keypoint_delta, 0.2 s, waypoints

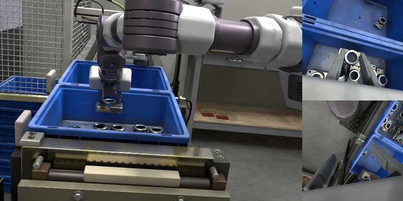R 185 92 1177, 0 100 0, -70 0 -71, 104. L -94 311 1028, -4 74 67, 100 0 7, 38. Camera 1238, 3 28 96, 100 -10 0

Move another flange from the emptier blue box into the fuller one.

R500500499501499500501499500 L501509501461500498538500503
